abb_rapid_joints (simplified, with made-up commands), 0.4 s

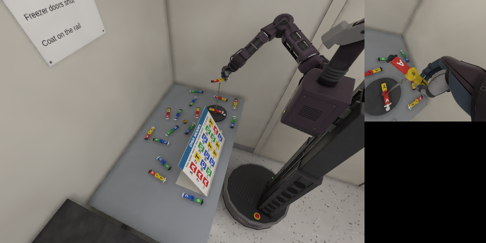R joints 120 29 -132 112 71 -74 123, 517 -151 1086, 0 0 -100, 77 -64 0, 14, tips 13 26 104, 20 52 105, 6 52 105, -9 36 47, -18 35 43. Torso joints 760. Base. Camera 146 738 1752, 42 -50 -76, -79 -61 -5
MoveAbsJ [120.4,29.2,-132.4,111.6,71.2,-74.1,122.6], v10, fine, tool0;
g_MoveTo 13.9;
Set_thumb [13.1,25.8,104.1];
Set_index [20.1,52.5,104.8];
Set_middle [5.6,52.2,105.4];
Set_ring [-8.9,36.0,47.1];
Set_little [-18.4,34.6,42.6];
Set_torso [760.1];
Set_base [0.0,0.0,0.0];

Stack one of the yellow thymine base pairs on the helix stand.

MoveAbsJ [119.1,29.4,-132.8,111.6,69.4,-73.1,122.7], v30, fine, tool0;
g_MoveTo 0.0;
Set_thumb [14.2,43.7,98.0];
Set_index [18.9,44.7,102.4];
Set_middle [5.0,43.8,102.0];
Set_ring [-9.1,36.3,47.0];
Set_little [-18.0,34.6,42.6];
Set_base [0.1,0.2,0.0];
